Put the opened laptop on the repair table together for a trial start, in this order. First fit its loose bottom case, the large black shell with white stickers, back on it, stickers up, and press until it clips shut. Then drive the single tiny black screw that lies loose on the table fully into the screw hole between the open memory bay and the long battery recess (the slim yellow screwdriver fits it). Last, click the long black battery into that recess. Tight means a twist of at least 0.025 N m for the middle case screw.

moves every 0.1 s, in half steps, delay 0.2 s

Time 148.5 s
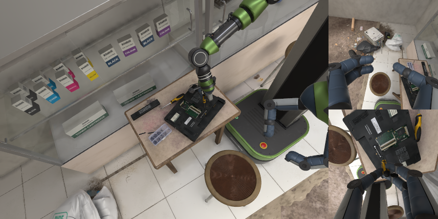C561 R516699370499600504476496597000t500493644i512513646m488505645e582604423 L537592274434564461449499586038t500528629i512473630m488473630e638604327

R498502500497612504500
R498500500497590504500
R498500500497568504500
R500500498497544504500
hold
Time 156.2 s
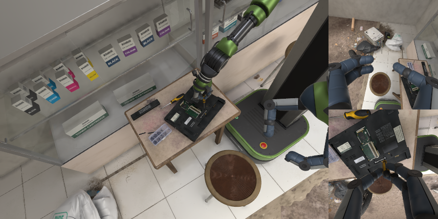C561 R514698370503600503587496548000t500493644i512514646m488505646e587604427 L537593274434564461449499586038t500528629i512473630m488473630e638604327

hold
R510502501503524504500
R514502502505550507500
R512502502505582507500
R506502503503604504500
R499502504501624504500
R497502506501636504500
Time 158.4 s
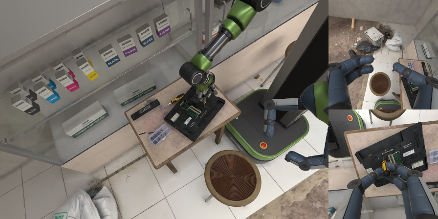C561 R517699371499600497405498469000t500493644i512514646m488505646e563600411 L537592274434564461449499586038t500528629i512473630m488473630e638604327

R503500496498646500500
R502500498498646500500i500488495
R500500498498646500500
R498500498498646502500
R498500498498646502500
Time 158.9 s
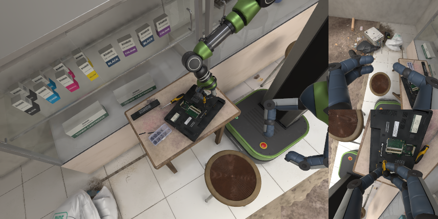C561 R517699370497600499418498557000t500493644i512514646m488505646e571603418 L537592274434564461449499586038t500528629i512473630m488473630e638604327

R498500498500642502500
R498500500499636504500
R496500499499624504500
R496500501499610506500
R496500499497590506500
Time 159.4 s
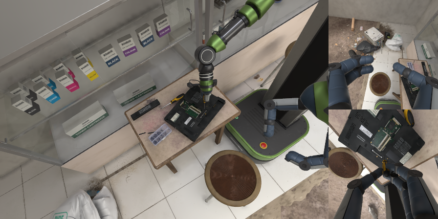C561 R516699370498600504515497599000t500493644i512514646m488505646e587604426 L537592274434564461449499586038t500528629i512473630m488473630e638604327

R496500499497568506500
R498498498497544504500
R498500500499524504500
hold
R500500502t500505498i500491497m500501500
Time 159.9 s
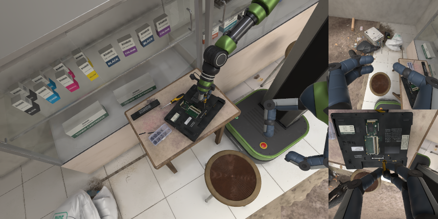C561 R516699370499600503564498577000t500493644i512514646m488505646e589604428 L537593274434564461449499586038t500528629i512473630m488473630e638604327

Rt500507497i500490497m500500499
Ri500488496m500499500
Rt500509496i500487495m500498499
Rt500506497i500490496m500500501
Rt500507497i500489496
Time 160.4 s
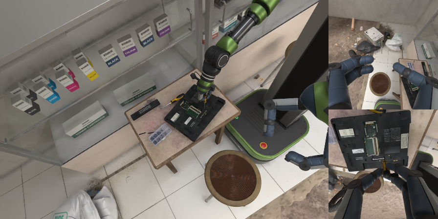C561 R515699370498600504566499575000t500492644i512514646m488506646e590604429 L537592274434564461449499586038t500528629i512473630m488473630e638604327

Rt500506497i500490496
Rt500508497i500489496m500499500
R500494502t500509496i500488495m500498499
R499490504498500498500i500487495
R499486504498496498500t500508497i500489496m500500499
R502488502498488500500t500506497i500490496m500501500
R502492502500468500500
R504496503500448500500
R504498501500422500500
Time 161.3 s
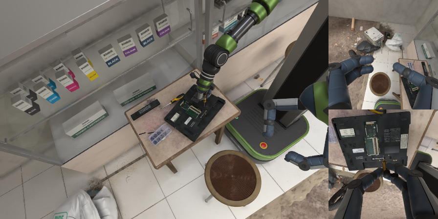C561 R515697370499600503564499577000t500493645i512514646m488506646e590604429 L537593274434564461449499586038t500528629i512473630m488473630e638604327

R504498499498400500500
R503496496498380500500
R502496498496366499500t500508497i500489496m500499500
R504498501498354500500t500509496i500488495m500498499
R504498501498348500500i500487495
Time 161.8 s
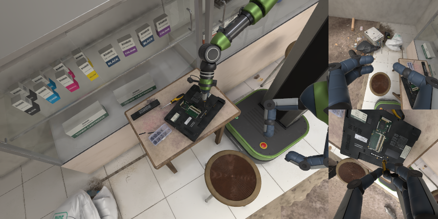C561 R516697371498600503514498599000t500492644i512514646m488506646e587604427 L537592274434564461449499586038t500528629i512473630m488473630e638604327

R504498503498346498500
R503498504498346498500
R503496504501346496500
R503496506502346498500
R503496506502346498500
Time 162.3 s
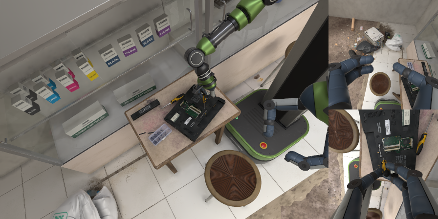C561 R517697371496600498415498553000t500493644i512514646m488505646e570602417 L537593274434564461449500586038t500528629i512473630m488473630e638604327

R501498506502346498500
R499498506504346499500
R497498506504346501500
R497498506504346501500
R497498504502346500500
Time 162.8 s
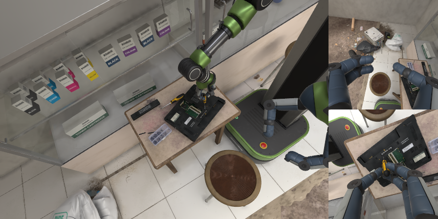C561 R517697371500600496414498449000t500493644i512514646m488505646e563600409 L537593274434564461449500586038t500528629i512473630m488473630e638604328

R497498504502346500500
R498498502502346500500
R498498502502346502500
R496498499502346502500
R498498500500346502500
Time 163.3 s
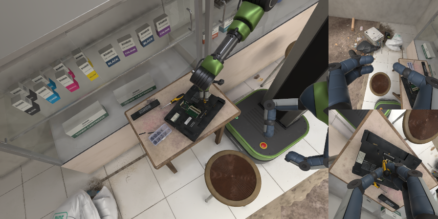C561 R516697372503600498494498400000t500493644i512514646m488505646e568601409 L537593274434564461449499586038t500528629i512473630m488473630e638604328

R498498498500346502500
R500498498500346502500
R501498496498344502500
R501498496497352504500
R500500498496370503500
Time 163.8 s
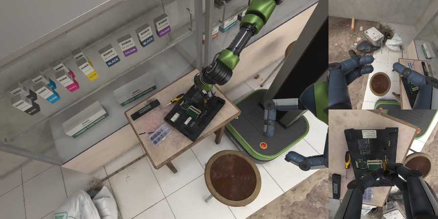C561 R515697371504600502586498449000t500493644i512514646m488505646e580604419 L537593274434564461449499586038t500528629i512473630m488473630e638604327

R498500498496394503500
R498500498496416503500
R496498497497436504500
R500500500498454502500t500508497i500488496m500500501
R500500500498470502500t500506497i500490496
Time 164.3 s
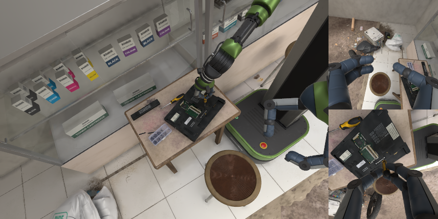C561 R515697370501600504592498539000t500493644i512514646m488505646e589604428 L537592274434564461449499586038t500528629i512473630m488473630e638604327

R500500500
hold
hold
hold
hold
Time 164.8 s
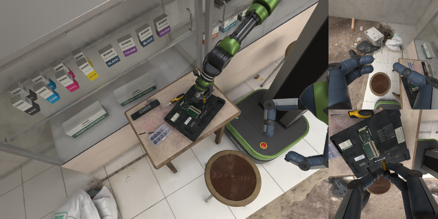C561 R515697370500600503584499554000t500492644i512514646m488505646e589604429 L537592274434564461449499586038t500528629i512473630m488473630e638604327

hold
hold
R506498499
R510498497
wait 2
R504498501
hold
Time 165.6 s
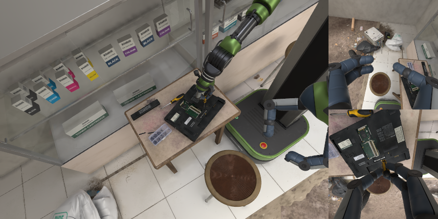C561 R516697370499600503584499554000t500492644i512514646m488505646e590604429 L537593274434564461449499586038t500528629i512473630m488473630e638604327

hold
R504500501
hold
R504502501
R504504501
R502506500
R502506502
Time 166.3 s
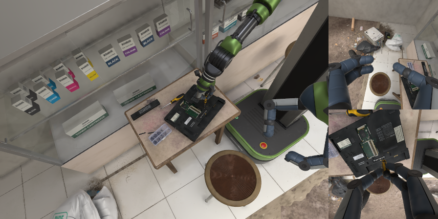C561 R516698370500600503584499554000t500492644i512514646m488506647e590604429 L537593274434564461449499586038t500528629i512473630m488473630e638604327

R502506502
hold
R502504502m500499499
Rt500508497i500489496
Ri500488496m500498499
Rt500509496
Rm500497499
Ri500488495
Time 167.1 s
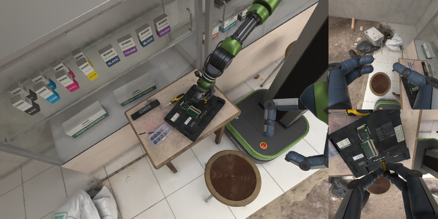C561 R516698370499600503584499554000t500493644i512514646m488505646e590604429 L537593274434564461449499586038t500528629i512473630m488473630e638604327

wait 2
R496504503501522496500
R489504505499548492500
R489504505499576492500
R493504507499594494500
R499504508500608498500
R501504508502624500500
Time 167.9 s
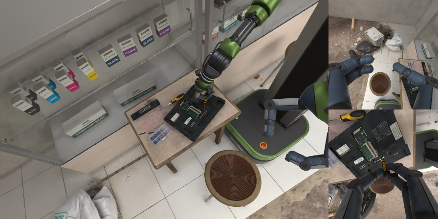C561 R515698370504600502593496535000t500493644i512514646m488505646e587604427 L537592274434564461449499586038t500528629i512473630m488473630e638604327

R501504510502638502500
R501504508504646503500
R501504508504650503500
R503504508504650501500
R505504509504650501500
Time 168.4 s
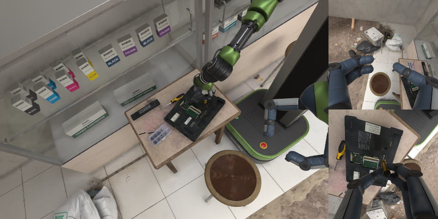C561 R515699371505600497582494443000t500493644i512514646m488505646e579603418 L537592274434564461449499586038t500528629i512473630m488473630e638604327

R507504507502650498500
R507504507502648498500
R507504505502648498500
R507504505503648496500
R508504503503650496500
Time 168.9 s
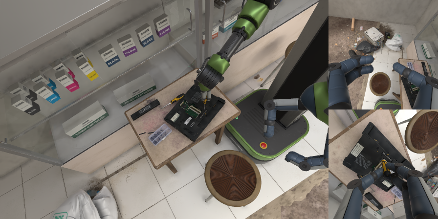C561 R516699371500600494501494400000t500493644i512514646m488505646e571602411 L537593274434564461449499586038t500528629i512473630m488473630e638604327

R508504501503650496500
R508504501501650496500i500489497
R508504501501650496500
R506504499500650498500
R506504499500650498500
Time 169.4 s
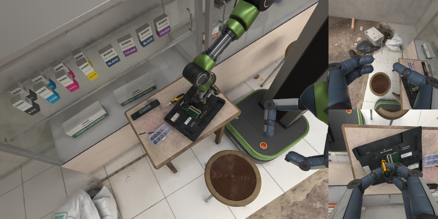C561 R516699371495600497409494458000t500493644i512514646m488505646e564600411 L537593274434564461449499586038t500528629i512473630m488473630e638604327

R504504499498650498500
R504504499498650498500
R502504498498650498500
R500504498498650500500
R500504498498650500500
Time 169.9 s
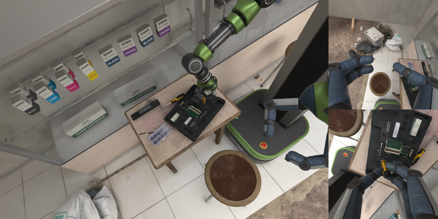C561 R516699370495600503419494558000t500493644i512514646m488505646e573603418 L537592274434564461449499586038t500528629i512473630m488473630e638604327

R500504500498648500500
R500504500498644502500t500508497i500488495
R500504500498638502500
R500504500498622502500
R498504500496602503500
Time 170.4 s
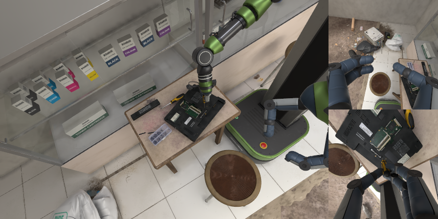C561 R516699370500600507508493599000t500493644i512514646m488505646e584604425 L537592274434564461449499586038t500528629i512473630m488473630e638604327

R498502500496576503500
R500502500497554504500
R500504500498532502500
hold
hold
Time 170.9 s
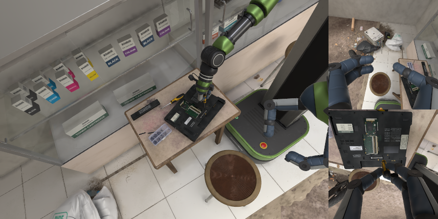C561 R515699370503600504564495577000t500493644i512514646m488505646e588604427 L537593274434564461449499586038t500528629i512473630m488473630e638604327

hold
hold
R504502503
R506496503502500500500
R506490501
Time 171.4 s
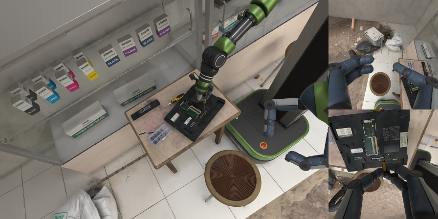C561 R515699370502600503567496574000t500493644i512513646m488505646e588604427 L537592274434564461449499586038t500528629i512473630m488473630e638604327

R504488501502494502500
R502486500500486502500t500506498i500491497m500500499
R504492501500466500500
R504494501500446500500
R504498501500422500500m500499500
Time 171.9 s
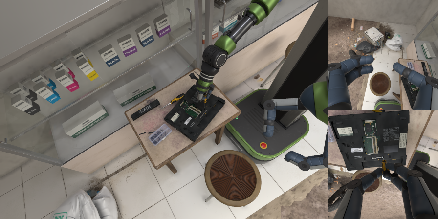C561 R516697370502600505561495579000t500492645i512514646m488506646e589604428 L537592274434564461449499586038t500528629i512473630m488473630e638604327

R504498501498402500500
R502498500498384500500i500489496
R502498500496368499500t500507497m500497499
R502496500496358499500t500508496i500488495
R504498501496352497500t500509496i500487495
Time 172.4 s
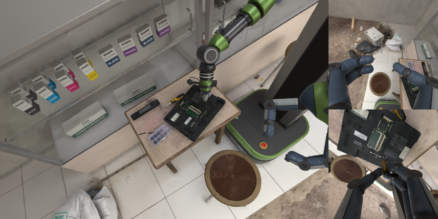C561 R516697370498600505497495600000t500492645i512514646m488506646e584604425 L537592274434564461449499586038t500528629i512473630m488473630e638604327

R504498503498348498500
R503498504500348498500
R503498506500348498500
R503498506502348498500
R503498506502348498500
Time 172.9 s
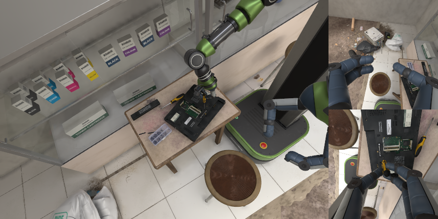C561 R517697371495600501417495555000t500493644i512514646m488506646e574603419 L537592274434564461449500586038t500528629i512473630m488473630e638604327

R501498506502346498500
R501498508502348498500
R499496508504348499500
R497496506504348501500
R497498504502348500500
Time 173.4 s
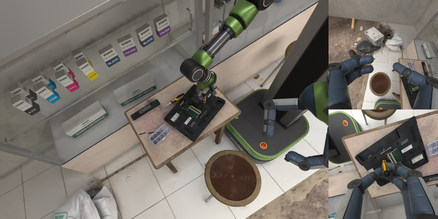C561 R517697371497600496412495453000t500493644i512514646m488506646e565601411 L537593274434564461449500586038t500528629i512473630m488473630e638604327

R497498504502348500500
R498498502502346500500
R496498501502346502500
R498498500502348502500
R498498500500348502500
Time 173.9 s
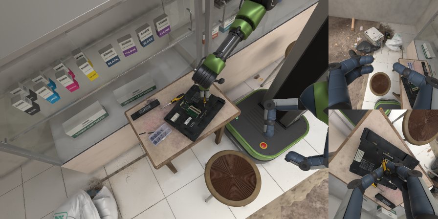C561 R516697372502600496511495401000t500493644i512514646m488506646e571602411 L537593274434564461449499586038t500528629i512473630m488473630e638604327

R498498498500348502500
R498498498500346502500
R499498496500348502500
R498498498498356502500
R501500496498372502500
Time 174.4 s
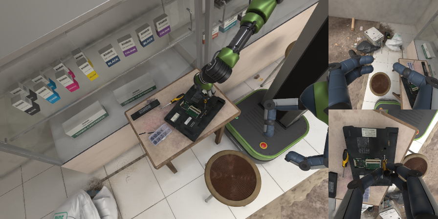C561 R515697371506600500593495463000t500493644i512514646m488506646e582604422 L537592274434564461449499586038t500528629i512473630m488473630e638604327

R501500496496392503500
R499500496496416503500
R498500498496436503500
R498500498498454502500t500507497i500488495m500498499
R500500500498470502500t500505498i500490496m500499500
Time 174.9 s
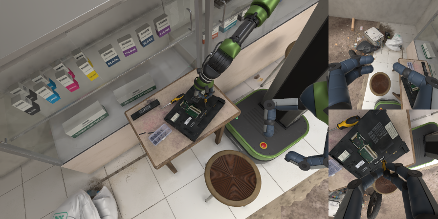C561 R515697370504600503595495532000t500493644i512514646m488506646e587604427 L537592274434564461449499586038t500528629i512473630m488473630e638604327

hold
hold
Rm500500499
hold
hold
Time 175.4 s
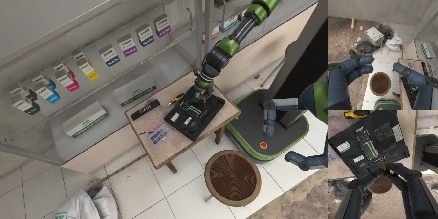C561 R515697370503600503588496548000t500492645i512514646m488506646e588604428 L537593274434564461449499586038t500528629i512473630m488473630e638604327

hold
hold
R499500504
R497500504
R497502504
R498504502
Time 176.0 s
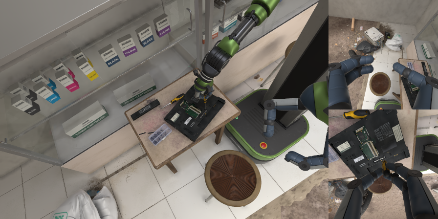C561 R515697370503600503588496548000t500492645i512514646m488506646e588604428 L537593274434564461449499586038t500528629i512473630m488473630e638604327

R500506502
R502506502
R502504502
R502506502t500507497i500489496m500500501
Rt500508496m500499500
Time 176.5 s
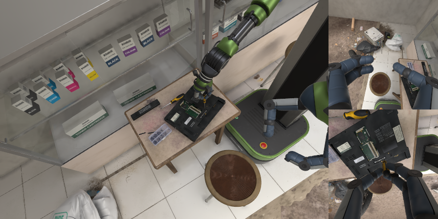C561 R514698371503600502588497548000t500492645i512514646m488506645e588604427 L537592274434564461449499586038t500528629i512473630m488473630e638604327

Rt500509496i500488495m500498500
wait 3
R504498503
R504492503
R501492504
R499492504t500507497i500489497m500499500
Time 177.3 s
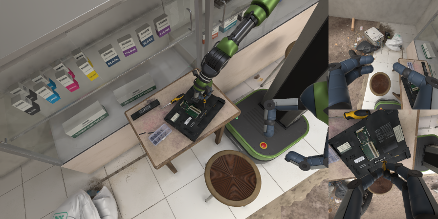C561 R514698370503600503588496548000t500493644i512514646m488506646e588604427 L537593274434564461449499586038t500528629i512473630m488473630e638604327

R499496504t500506498i500491497m500501500
Ri500489496
hold
Rt500506497m500499500
hold
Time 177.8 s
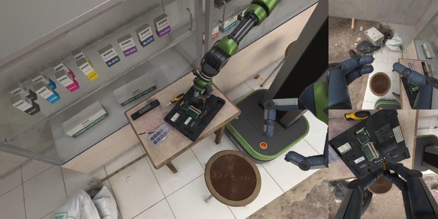C561 R514697371503600503588496548000t500493645i512514646m488506646e588604428 L537592274434564461449500586038t500528629i512473630m488473630e638604327

hold
hold
R502500502
R504500503
R504502503
hold
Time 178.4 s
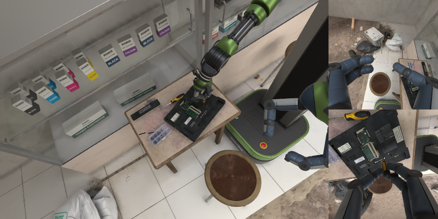C561 R514697371503600503588496548000t500492645i512514646m488506646e588604428 L537593274434564461449499586038t500528629i512473630m488473630e638604327

hold
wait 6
R504500501
R506500499
R506502499
R504502501
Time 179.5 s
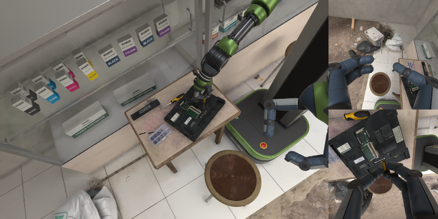C561 R514698371503600503588496548000t500492645i512514646m488506646e588604428 L537593274434564461449499586038t500528629i512473630m488473630e638604327

hold
R502502502
R502504502
hold
hold
Rt500508497i500488496
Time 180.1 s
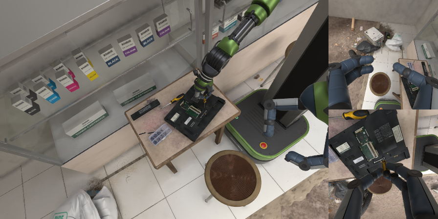C561 R515698371503600502588497548000t500492644i512514646m488506646e588604428 L537592274434564461449499586038t500528629i512473630m488473630e638604327

Rt500509496i500488495m500498499
Ri500487495
hold
Ri500488496
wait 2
R504504499504522501500
R506504497506548501500
R504504499506580501500
R502504502504604503500
R497504504502624502500
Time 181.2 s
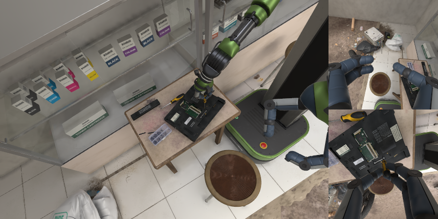C561 R515699371503600504594495534000t500493644i512514646m488506646e587604426 L537592274434564461449499586038t500528629i512473630m488473630e638604327

R497504506502636502500
R497504508502644502500
R501504508504646503500
R503504508504648503500
R505504509504648501500
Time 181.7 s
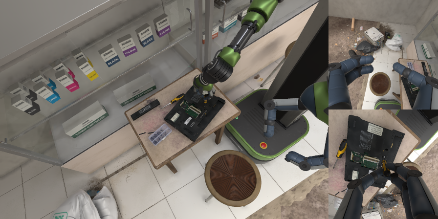C561 R515699371506600501591495458000t500493644i512514646m488506646e580604420 L537593274434564461449499586038t500528629i512473630m488473630e638604327

R505504507502648500500
R507504507502646498500
R507504505502646498500
R507502505503646496500
R507504505503646496500
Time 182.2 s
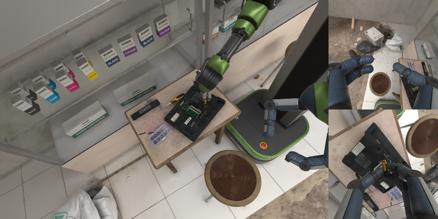C561 R516699371503600495500495400000t500493644i512514646m488506646e568601409 L537593274434564461449499586038t500528629i512473630m488473630e638604327

R508504503503648496500
R508504501503648496500
R508504501500648498500
R506504501500646498500
R506504499500646498500
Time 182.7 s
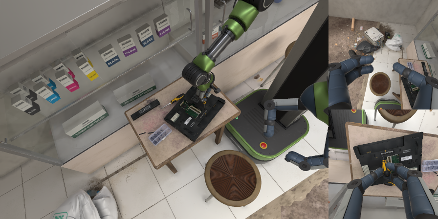C561 R516699371498600495414495449000t500493644i512514646m488506646e564600410 L537593274434564461449499586038t500528629i512473630m488473630e638604327

R506504499498648498500
R504504499498648498500
R504504499498648498500
R503504496498648498500
R502504498498648500500
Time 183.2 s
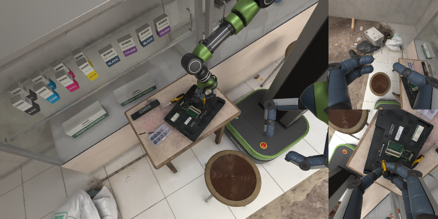C561 R516699371494600499408495538000t500493644i512514646m488506646e570602416 L537592274434564461449499586038t500528629i512473630m488473630e638604327

R500504498498648500500
R500504500498644500500
R500504500498638502500
R500504500498626502500
R500504500497612504500
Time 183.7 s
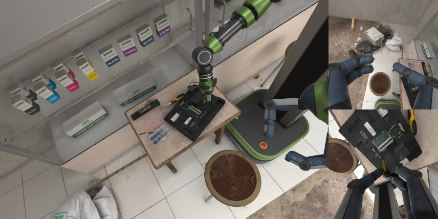C561 R516699370497600505495494600000t500493644i512514646m488506646e584604425 L537592274434564461449499586038t500528629i512473630m488473630e638604327

R498504500496592503500
R498504498496568503500
R500504500498546502500
R502504500500526502500
hold
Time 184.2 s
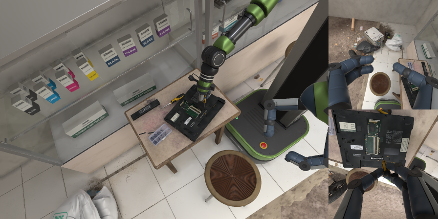C561 R515699370500600505557496582000t500493644i512514646m488506646e588604427 L537593274434564461449499586038t500528629i512473630m488473630e638604327

hold
hold
hold
R504498503
R504492501
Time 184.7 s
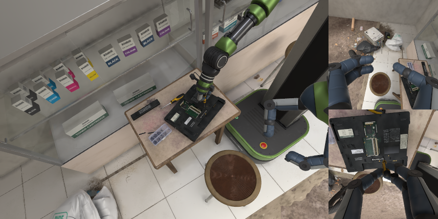C561 R515699370500600505566496575000t500493644i512514646m488506646e588604428 L537592274434564461449499586038t500528629i512473630m488473630e638604327

R504490501500494500500
R504488499500486500500t500507497i500488495m500499500
R504492501500466500500t500505498i500489496m500500501
R504494501500446500500
R504498503500420498500
